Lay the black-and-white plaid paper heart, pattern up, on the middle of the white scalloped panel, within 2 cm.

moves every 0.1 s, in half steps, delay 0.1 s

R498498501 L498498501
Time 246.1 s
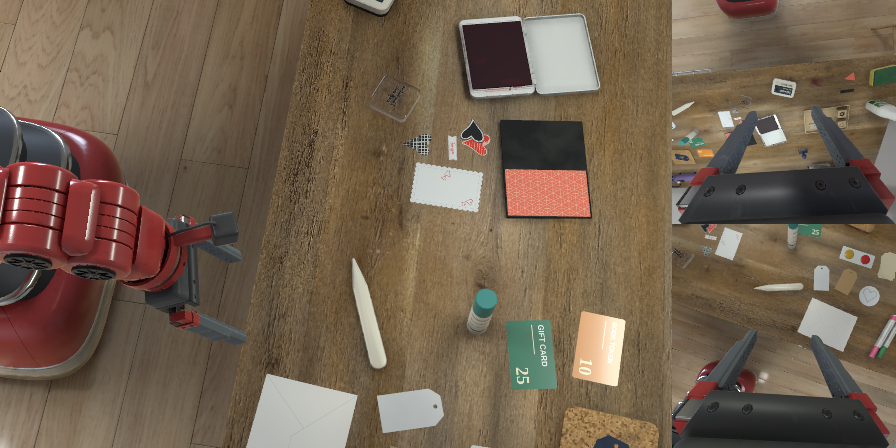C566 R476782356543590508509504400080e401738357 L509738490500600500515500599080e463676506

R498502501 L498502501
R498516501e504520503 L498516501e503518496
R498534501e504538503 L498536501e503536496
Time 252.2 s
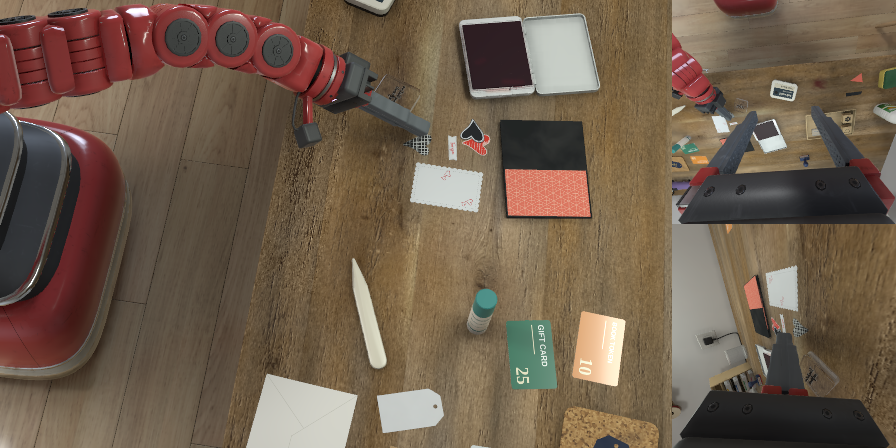C566 R531816427581557487447581526000e430762421 L510751490500600500516500599080e463688506

R503516496
R502514499
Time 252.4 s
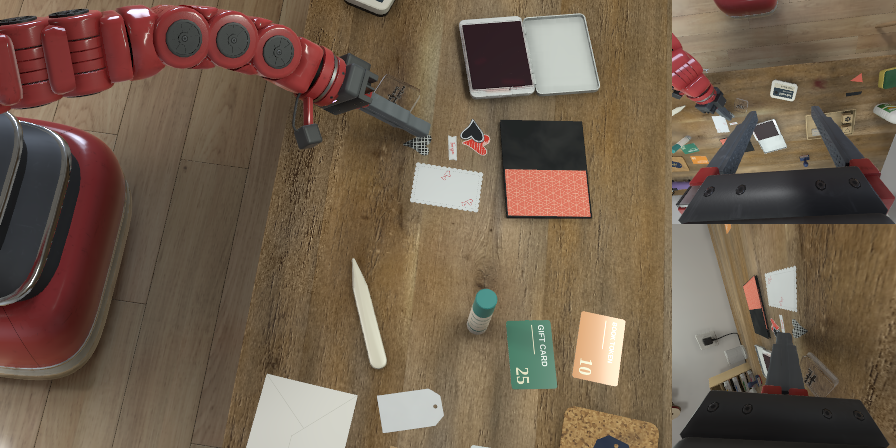C566 R532817426581557487447581526000e430762421 L510751490500600500516500599080e463688506

R500510500 L496498500
R497508499
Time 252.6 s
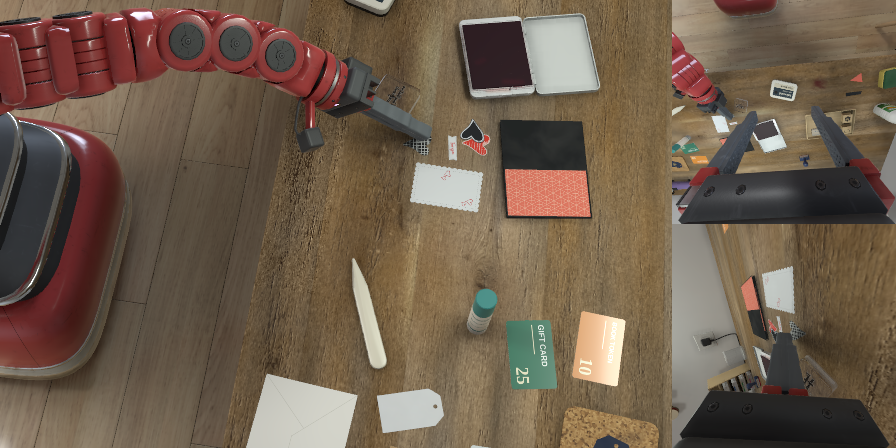C566 R532819426581557487447581526000e431763421 L510750491500600500516500599080e463688506

R497506499
R497504499 L497498499
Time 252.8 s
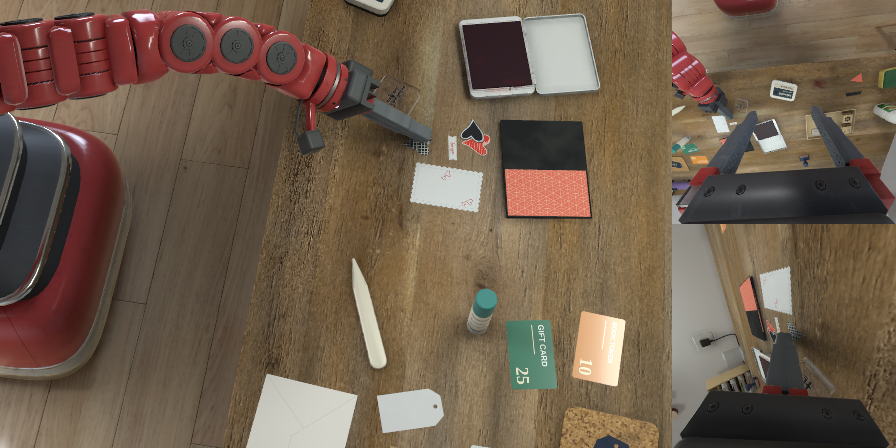C566 R532820426581557487447581526000e431764421 L510751491500600500516500599080e463688506

R497502499
hold
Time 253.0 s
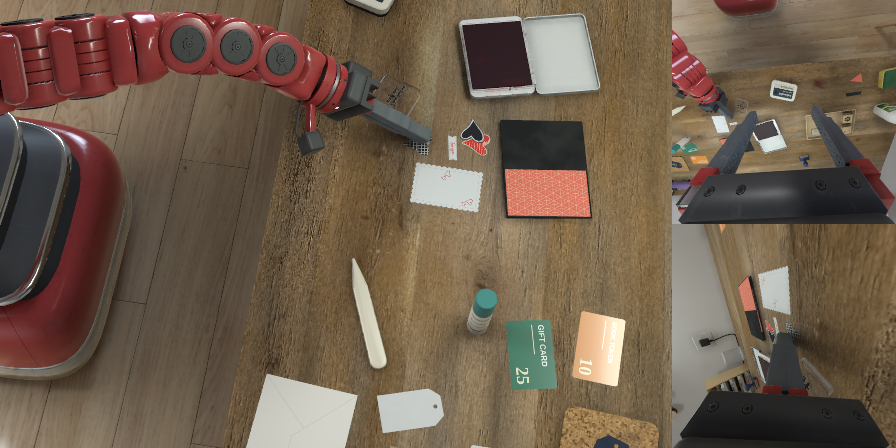C566 R532820426581557487447581526000e431765421 L509751491500600500515500599080e463688506

hold
R491502500
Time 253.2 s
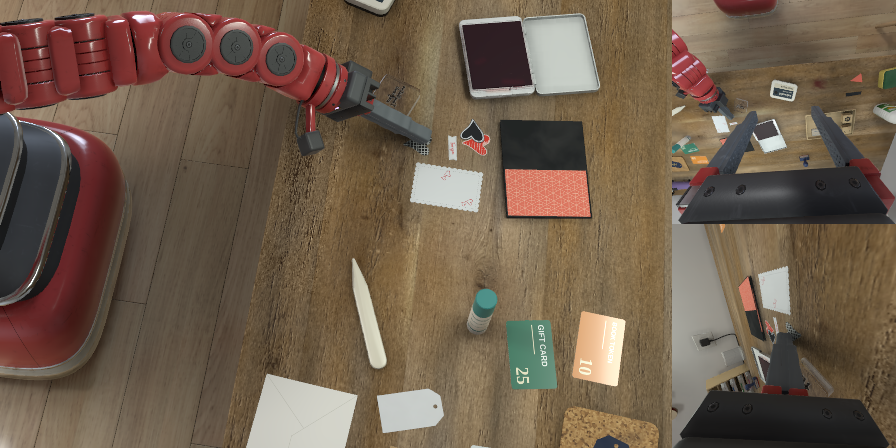C566 R532820426581557487447581526000e431765421 L509751491500600500516500599080e463688506

R485502501
R480502501
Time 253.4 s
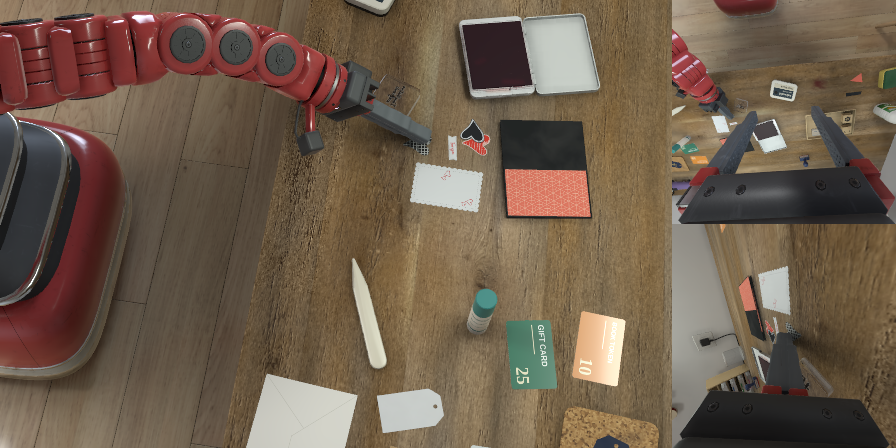C566 R532820426581557487448581526000e431765422 L510751491500600500516500599080e463688506

R477502503
R475502504
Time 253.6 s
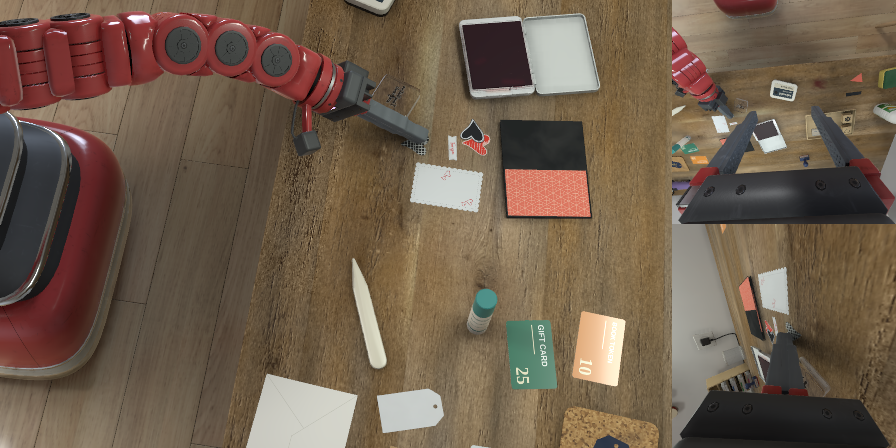C566 R531820426581556487448581526000e429766422 L510751491500600500516500599080e463688506

R477502503
R477502503
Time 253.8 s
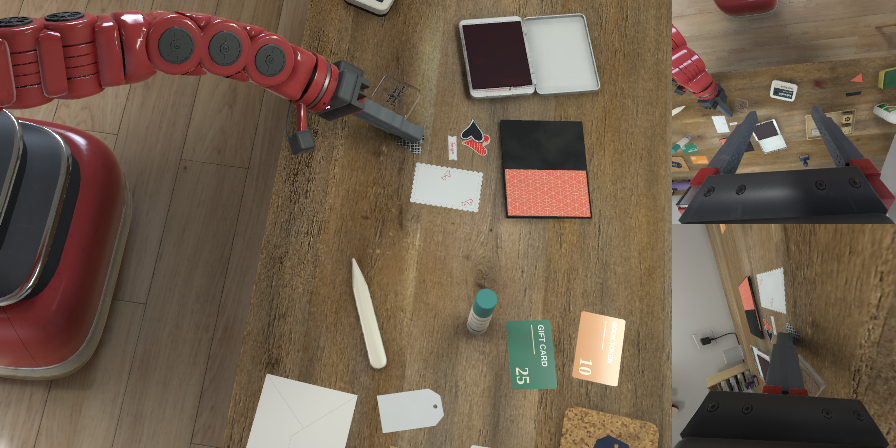C566 R529820427582556487448582526000e428766423 L509751491500600500515500599080e463688506

R477502503
R476502501e480508514
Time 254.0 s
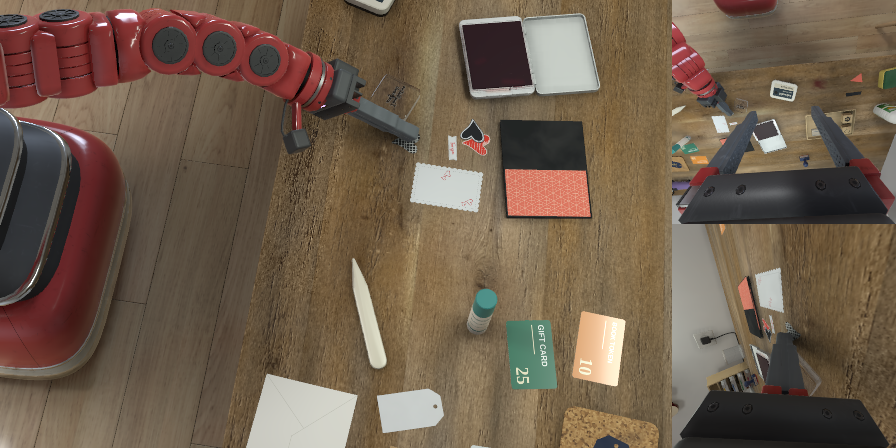C566 R528820427582556487448581526000e426767424 L510751491500600500516500599080e463688506

R476502501e479510520
Re486506512
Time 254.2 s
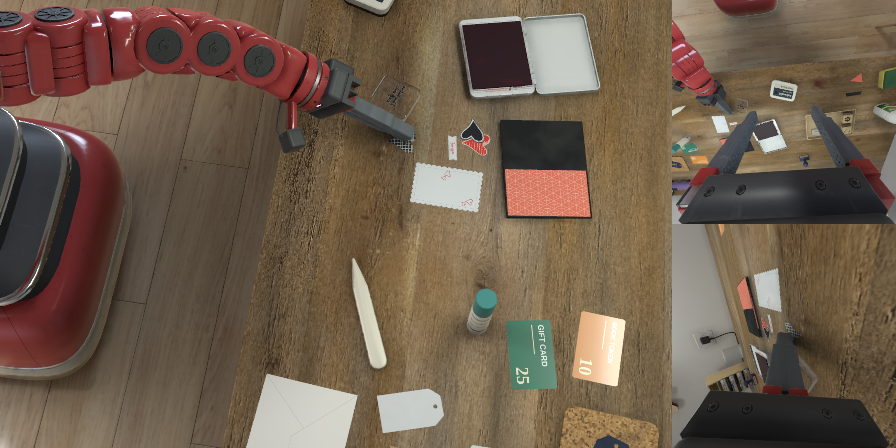C566 R526820427581557487448581526000e424767425 L510751491500600500516500599080e463688506

hold
hold
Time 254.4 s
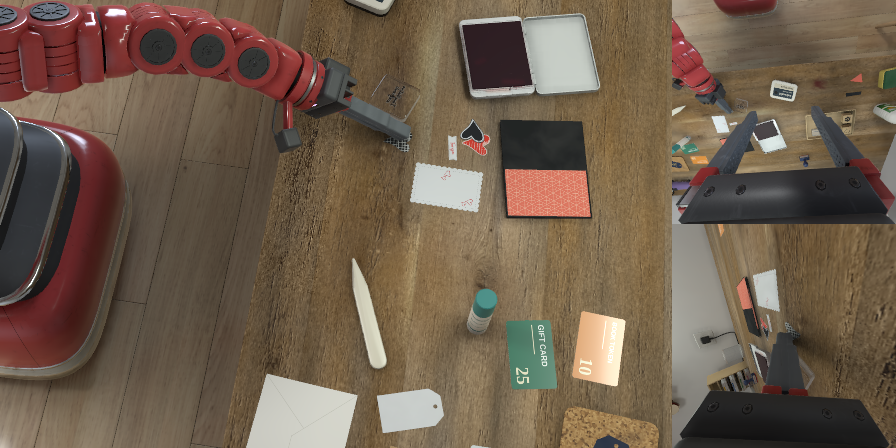C566 R525820427581556487448581526000e422768427 L509751491500600500516500599080e463688506

hold
hold
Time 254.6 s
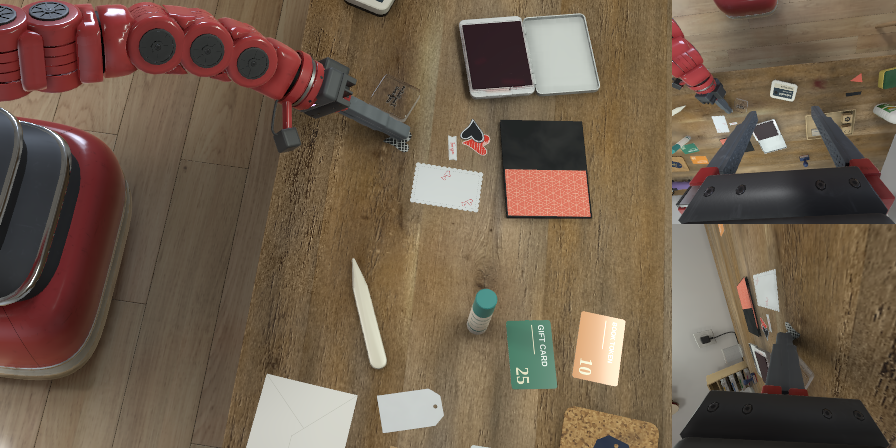C566 R525820427582556487448581526000e422768427 L510751491500600500516500599080e463688506

R491500500e498502505
R488500499e494504510
R487500500e493506517
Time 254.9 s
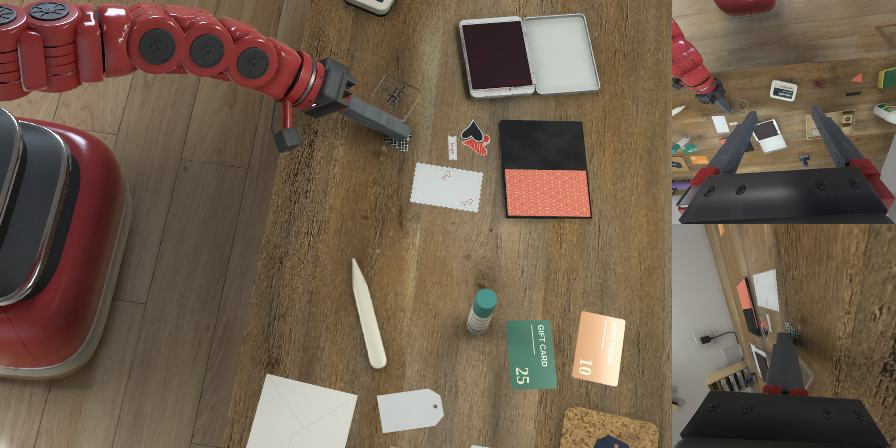C566 R525820427581557487448581526000e422768427 L510751491500600500516500599080e463688506

R484500499
R484500499
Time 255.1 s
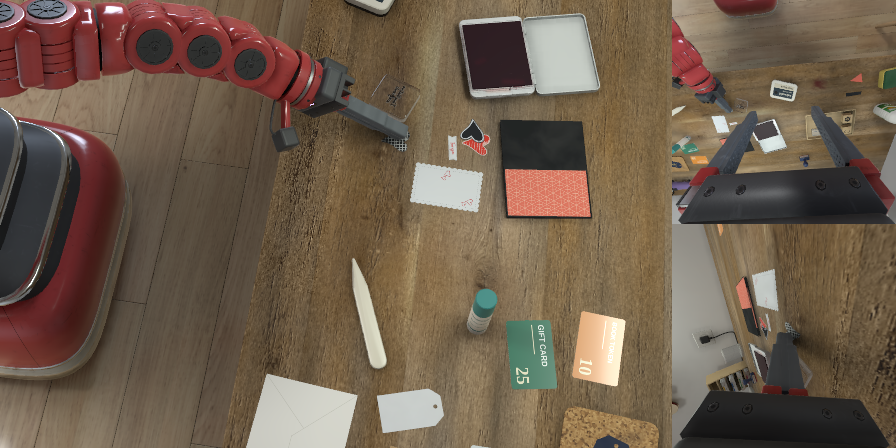C566 R525820428581557487448581526000e421769429 L510751491500600500516500599080e463688506

R482500500e486506525
R481500503e487506527
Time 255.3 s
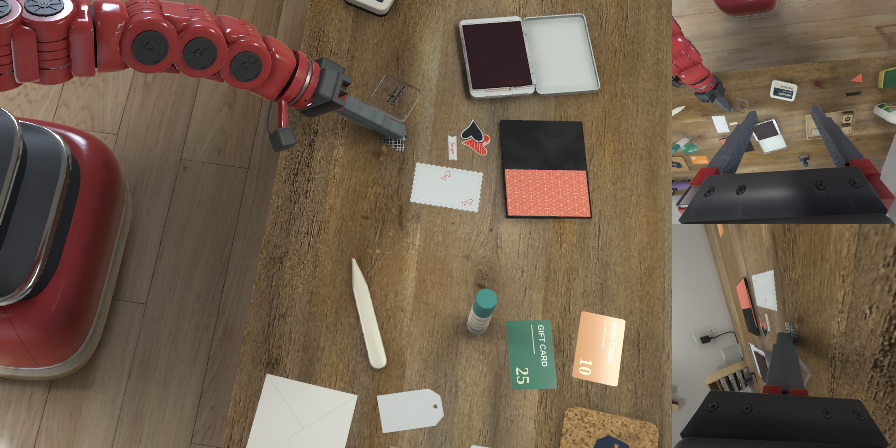C566 R524820428581557487448581526000e419769430 L510751491500600500516500599080e463688506

R479500504e483506529
R479500502e485504523
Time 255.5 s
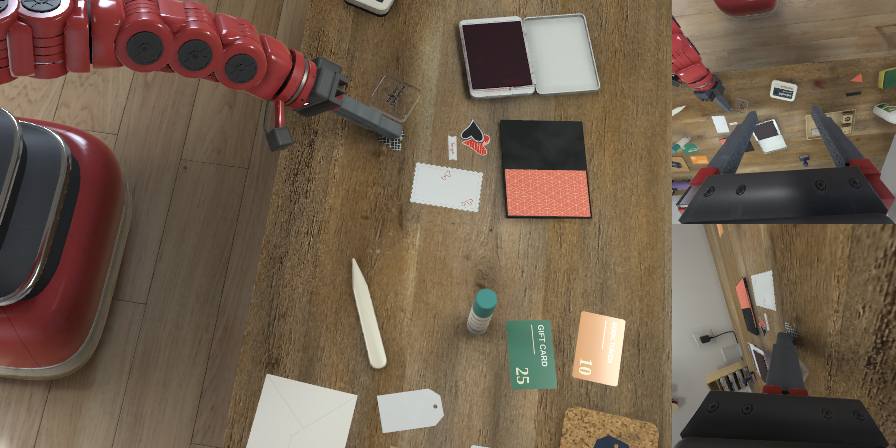C566 R523820428581557487448581526000e418769433 L510751491500600500516500599080e463688506

R479500502e482506527
R477502503e481508525
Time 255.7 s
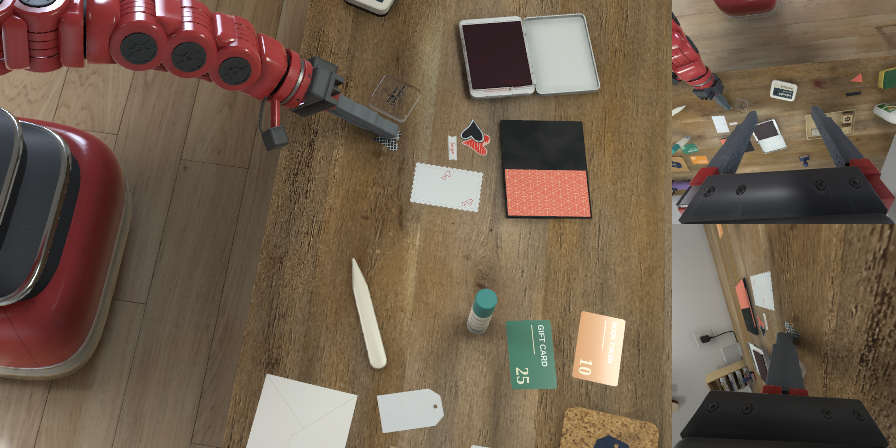C566 R521820428581557487448581526000e416770435 L510751491500600500516500599080e463688506

R476502501e486506521
R475502504e481502521
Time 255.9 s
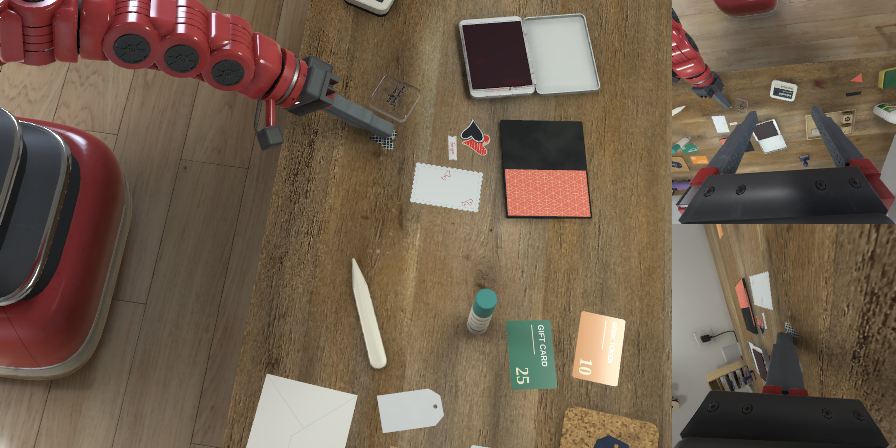C566 R520820428582556487448581526000e415770438 L510751491500600500516500599080e463688506

R474502502e481502521
R472502503e481504521
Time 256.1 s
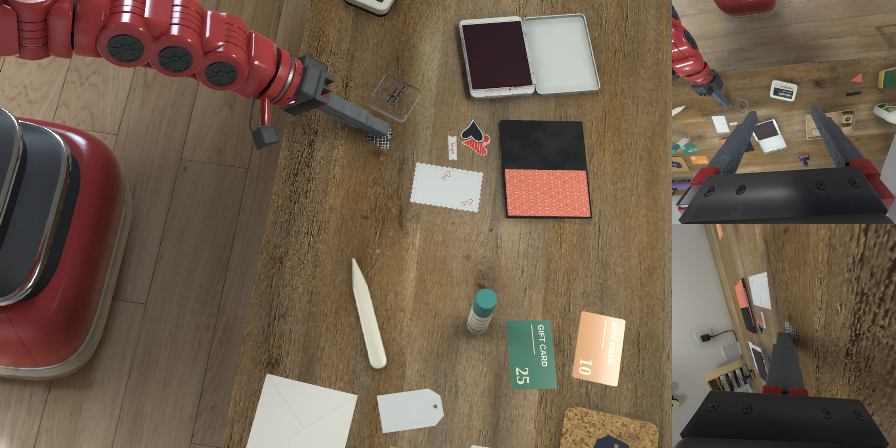C566 R518820428582556487448581526000e413770440 L510751491500600500516500599080e463688506

R472502503e480506519
R473502500e482506518
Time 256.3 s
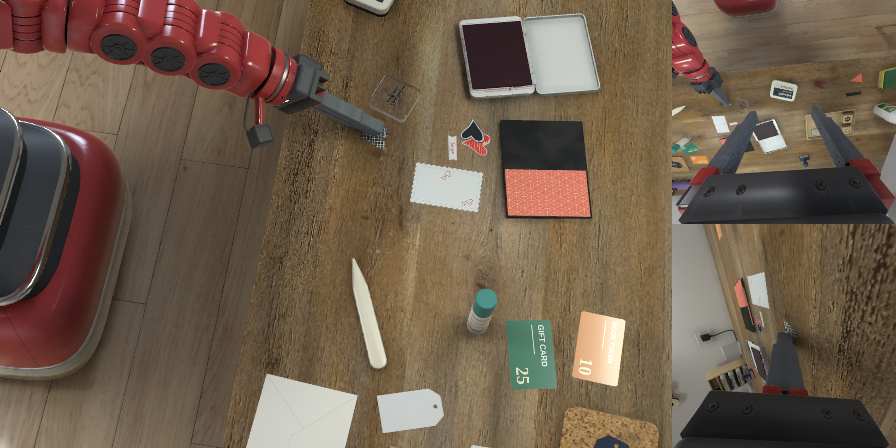C566 R517820429582557487448581526000e412770442 L510751491500600500516500599080e463688506

R476502501e482508514
R476502501e486508512
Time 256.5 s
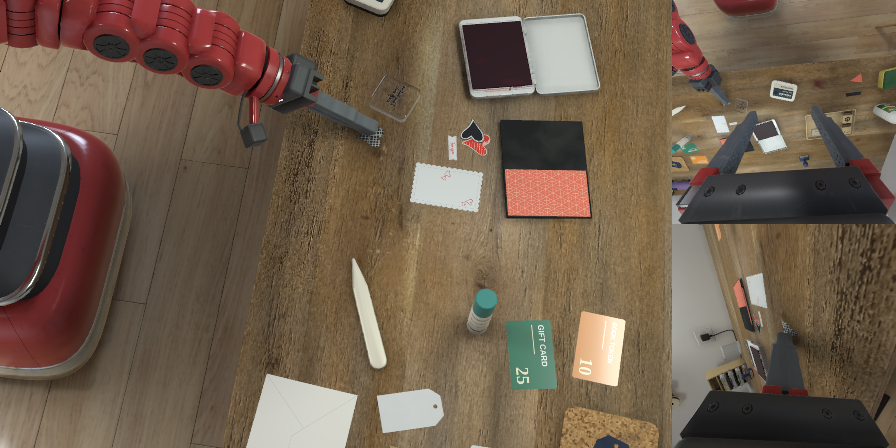C566 R515820429582556487448581526000e410770444 L510751491500600500515500599080e463688506

R478502500e488506511
Re490508507
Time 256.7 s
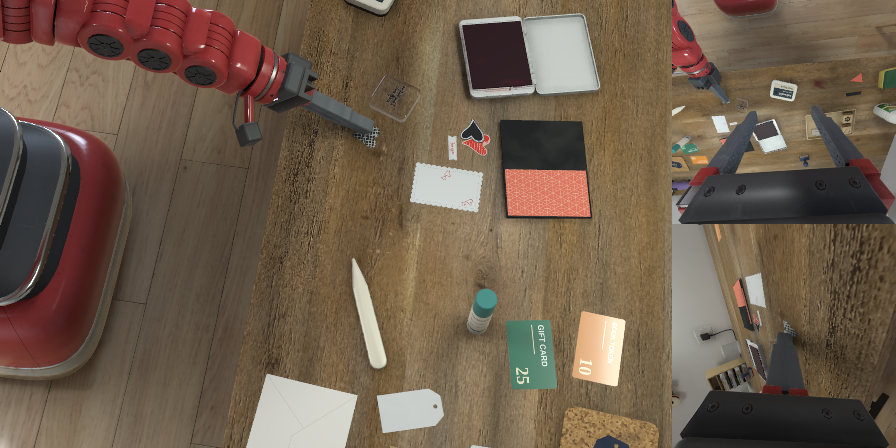C566 R513820429582556487448581526000e409770445 L510751491500600500516500599080e463688506

hold
hold
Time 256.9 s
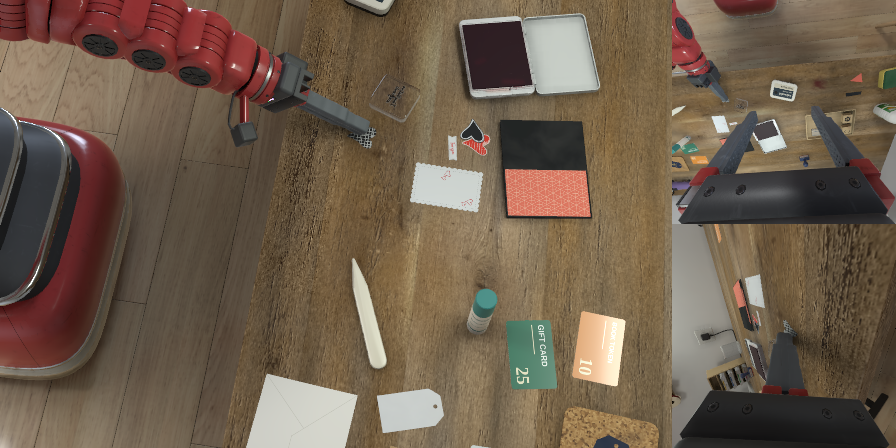C566 R512820429582556487448581526000e408771446 L510751491500600500516500599080e463688506

hold
hold
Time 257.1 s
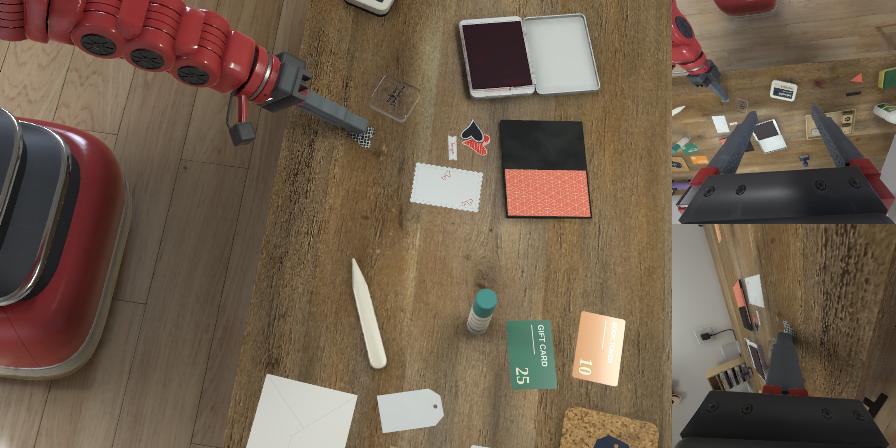C566 R512820430582556487448581526000e407771446 L510751491500600500516500599080e463688506

R496500500
R496496500
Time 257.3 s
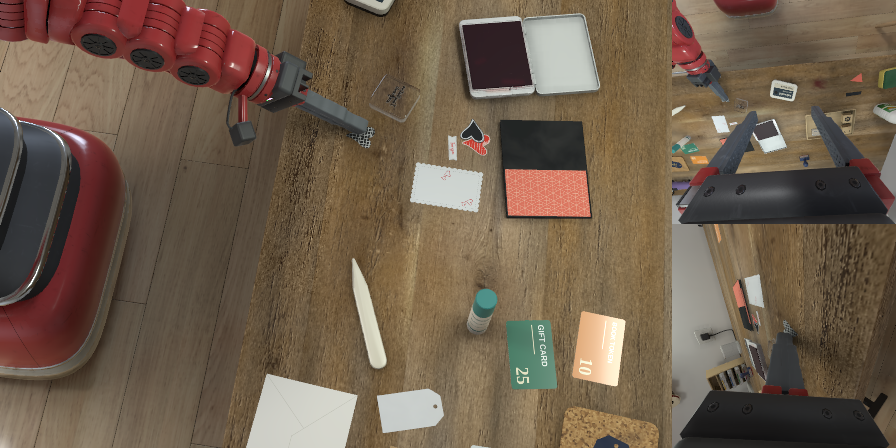C566 R512820430581556487448581526000e407771446 L510751491500600500516500599080e463688506

R497492499
R507490496
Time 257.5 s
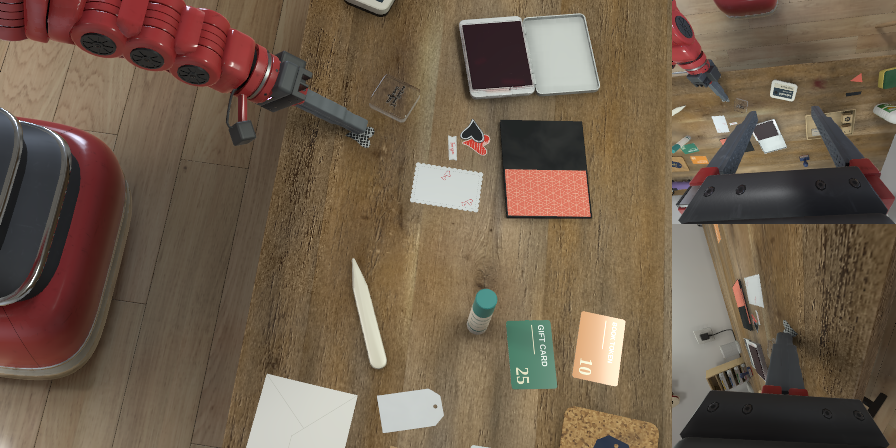C566 R512820430581557487447581526000e407771446 L510751491500600500516500599080e463688506

R514492493e515510486 Le503498496
Re514516484
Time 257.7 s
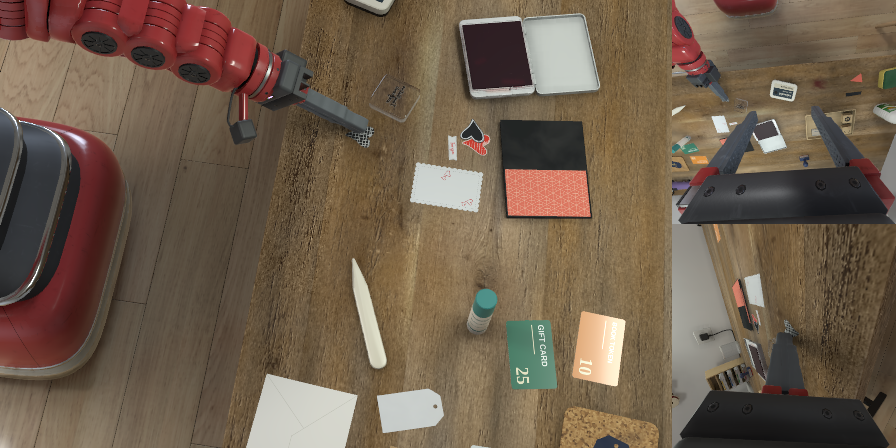C566 R512820430581557487447581526000e408770446 L510751491500600500516500599080e463688506

R508498494
R501504497
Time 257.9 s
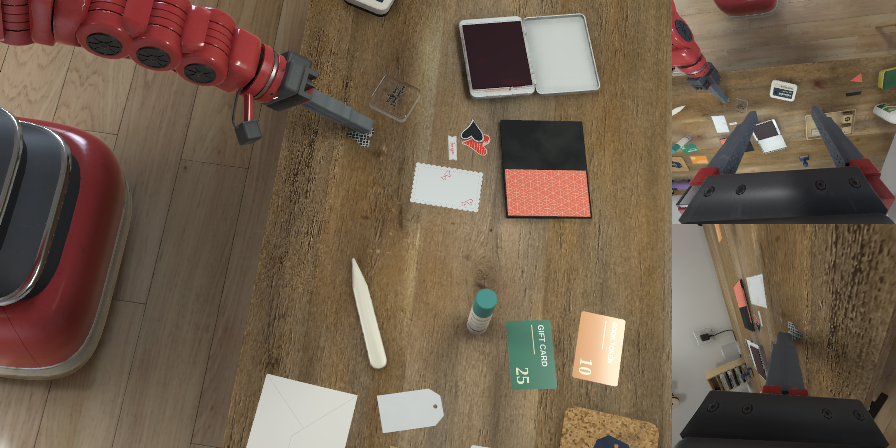C566 R514820429581557487447581526000e409771445 L510751491500600500515500599080e463688506

R497506499e500520496
R491504500e495520498
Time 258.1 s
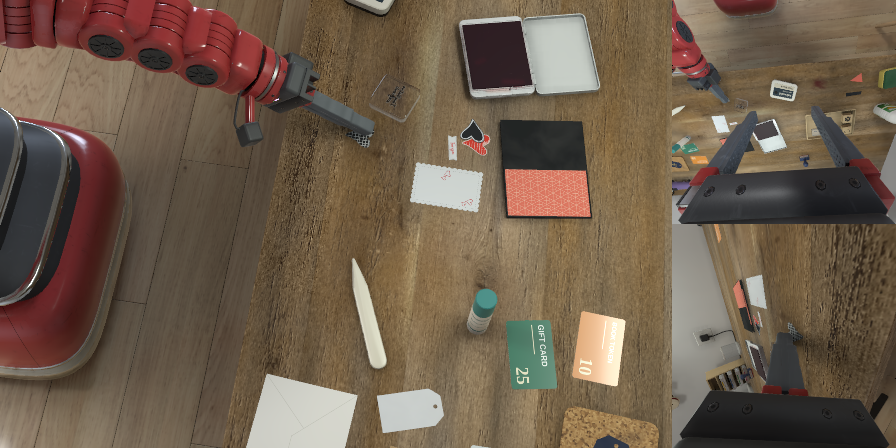C566 R514820429581557487447581526000e409772445 L510751491500600500516500599080e463688506

R487502500
R481502503
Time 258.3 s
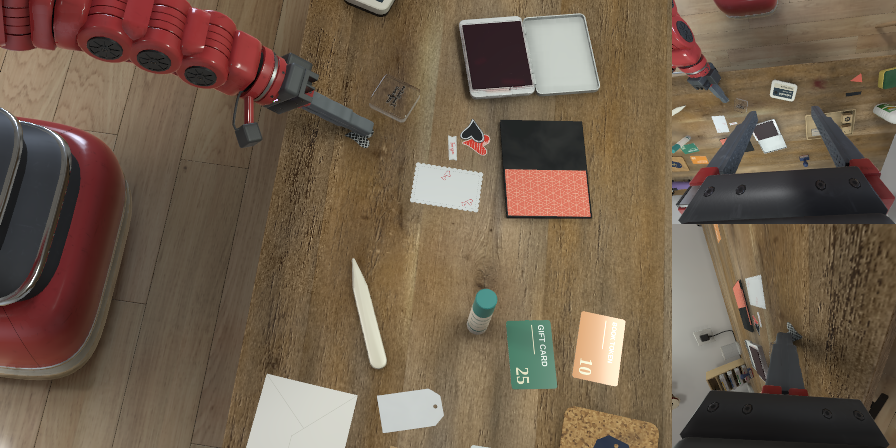C566 R513820429581557487448581526000e409774445 L510751491500600500516500599080e463688506

R477502503
R475502504e483510511
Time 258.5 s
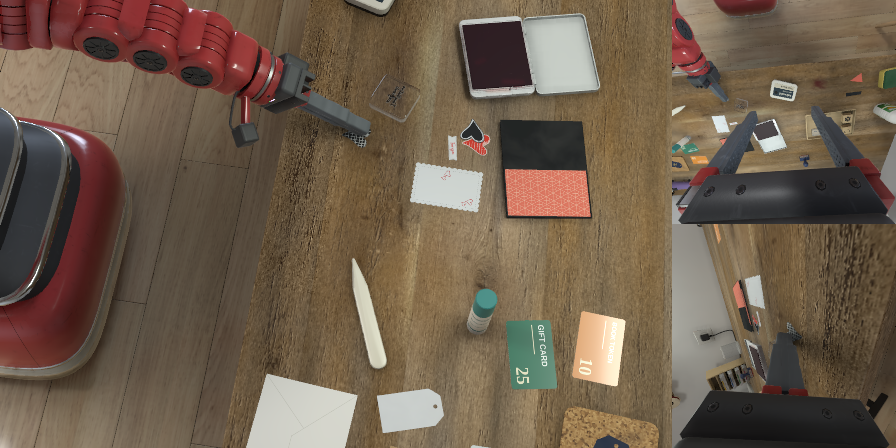C566 R512820429581557487448581526000e408774445 L510751491500600500516500599080e463688506

R475502504e482512509
R475502504e484512508
